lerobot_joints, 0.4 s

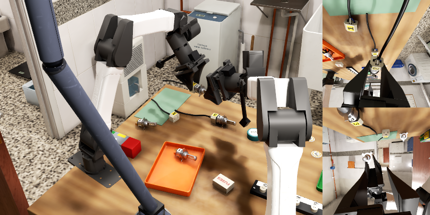R joints 38 26 92 -3 47 -27, 432 125 153, 10 95 -31, -99 5 -15, 54. L joints 2 24 76 72 58 -90, 471 231 121, 9 -53 -84, 99 -4 13, 31. Camera -392 -417 779, 60 56 -57, 66 -75 -5
{"right_j1.pos": 38.5, "right_j2.pos": 25.9, "right_j3.pos": 92.5, "right_j4.pos": -3.4, "right_j5.pos": 47.2, "right_j6.pos": -26.7, "right_grip.pos": 72, "left_j1.pos": 2.4, "left_j2.pos": 24.3, "left_j3.pos": 76.0, "left_j4.pos": 71.9, "left_j5.pos": 58.4, "left_j6.pos": -89.9, "left_grip.pos": 42}

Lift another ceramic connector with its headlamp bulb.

{"right_j1.pos": 39.5, "right_j2.pos": 27.8, "right_j3.pos": 90.1, "right_j4.pos": -3.0, "right_j5.pos": 48.1, "right_j6.pos": -26.2, "right_grip.pos": 72, "left_j1.pos": 2.9, "left_j2.pos": 16.2, "left_j3.pos": 82.8, "left_j4.pos": 72.2, "left_j5.pos": 58.4, "left_j6.pos": -89.3, "left_grip.pos": 28}
